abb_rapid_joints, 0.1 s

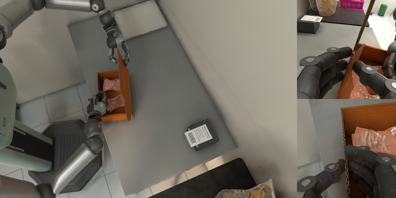R joints 13 13 -40 99 -57 -22 111, 386 164 823, 4 86 -50, 100 -4 1, 0, tips 0 -8 144, 23 6 146, 0 7 146, -23 7 146. L joints 25 65 -31 89 -52 42 124, 535 269 960, 25 -92 -32, -96 -27 2, 6, tips 0 18 143, 23 -1 145, 0 -6 146, -23 -10 147. Torso joints 747. Base. Camera 593 -325 1929, 4 37 -93, 99 -11 0
T_ROB_R: MoveAbsJ [12.6,13.1,-40.2,99.3,-56.9,-22.2,110.9], vmax, fine, tool0;
T_ROB_R: g_MoveTo 0.0;
T_ROB_R: Set_thumb [0.0,-7.5,144.1];
T_ROB_R: Set_index [23.0,6.5,146.0];
T_ROB_R: Set_middle [0.0,6.6,146.2];
T_ROB_R: Set_ring [-23.0,6.6,146.5];
T_ROB_L: MoveAbsJ [24.6,65.2,-31.2,89.4,-52.3,42.3,123.6], vmax, fine, tool0;
T_ROB_L: g_MoveTo 5.8;
T_ROB_L: Set_thumb [0.0,18.0,143.2];
T_ROB_L: Set_index [23.0,-1.0,144.5];
T_ROB_L: Set_middle [0.0,-5.5,145.8];
T_ROB_L: Set_ring [-23.0,-10.0,146.6];
Set_torso [747.2];
Set_base [0.0,0.0,0.0];

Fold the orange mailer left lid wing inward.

T_ROB_R: MoveAbsJ [12.0,13.1,-40.2,97.2,-56.3,-20.7,109.2], vmax, fine, tool0;
T_ROB_R: Set_thumb [0.0,22.1,124.1];
T_ROB_R: Set_index [23.0,-9.9,137.5];
T_ROB_R: Set_middle [0.0,-11.0,137.5];
T_ROB_R: Set_ring [-23.0,-11.4,137.5];
T_ROB_L: MoveAbsJ [24.6,68.3,-30.7,87.4,-53.9,46.4,122.1], vmax, fine, tool0;
T_ROB_L: g_MoveTo 3.5;
T_ROB_L: Set_thumb [0.0,17.4,142.8];
T_ROB_L: Set_index [23.0,-0.8,144.2];
T_ROB_L: Set_middle [0.0,-3.6,145.6];
T_ROB_L: Set_ring [-23.0,-7.7,146.3];
Set_torso [746.2];
